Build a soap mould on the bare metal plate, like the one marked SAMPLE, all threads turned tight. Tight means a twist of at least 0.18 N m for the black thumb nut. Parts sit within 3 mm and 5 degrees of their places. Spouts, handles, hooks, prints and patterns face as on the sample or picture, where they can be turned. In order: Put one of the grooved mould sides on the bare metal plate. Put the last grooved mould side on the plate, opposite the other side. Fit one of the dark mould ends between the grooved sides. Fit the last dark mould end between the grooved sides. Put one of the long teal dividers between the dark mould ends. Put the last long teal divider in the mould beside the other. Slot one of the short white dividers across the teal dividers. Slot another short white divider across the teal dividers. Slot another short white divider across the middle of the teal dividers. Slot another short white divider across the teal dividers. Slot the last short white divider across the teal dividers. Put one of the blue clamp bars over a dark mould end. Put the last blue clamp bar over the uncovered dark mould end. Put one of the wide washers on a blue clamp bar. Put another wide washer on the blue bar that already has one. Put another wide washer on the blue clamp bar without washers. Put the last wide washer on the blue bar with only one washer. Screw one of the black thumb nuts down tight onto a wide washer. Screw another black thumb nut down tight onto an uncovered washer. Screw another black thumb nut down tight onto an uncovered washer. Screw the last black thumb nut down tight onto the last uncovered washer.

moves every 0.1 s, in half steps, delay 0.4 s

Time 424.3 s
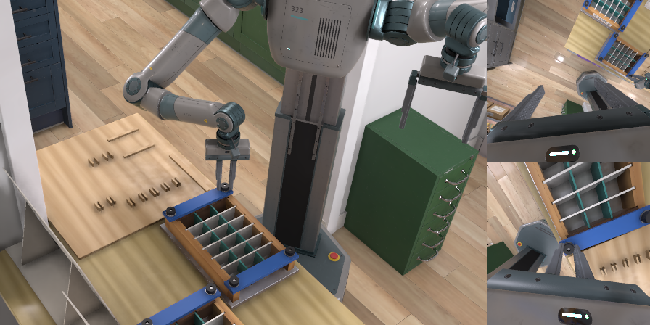C541 R509848625500600500400500502025e443797676 L621722542500600500404500529128e685668598

hold
hold
hold
hold
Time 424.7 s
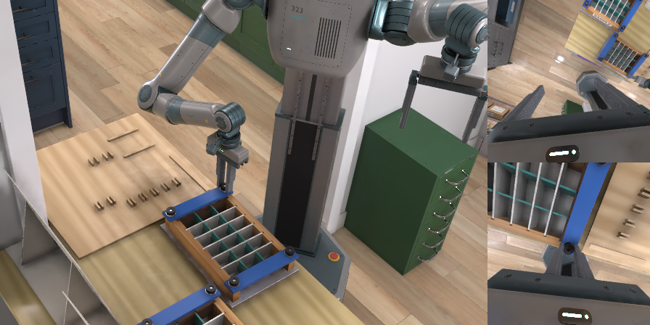C541 R509848625500600500430500571025e453807683 L621722542500600500404500529128e685668598

R501500503500450500510
R501500503500400500500
R499498502500358500500
R499498502500344500500
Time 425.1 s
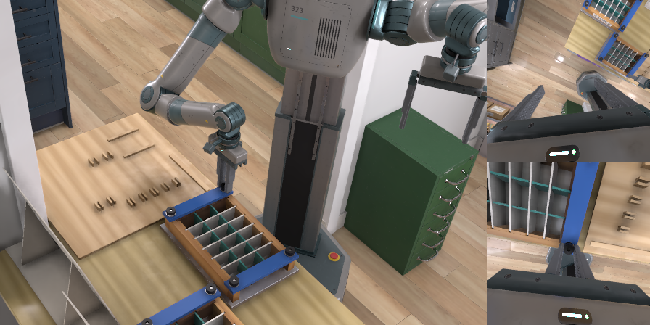C541 R509848625500600500435500576025e455808684 L621722542500600500404500529128e685668598

R497498501500340500500
R498498503500338500500
R500498504501338498500
R500498504501338498500
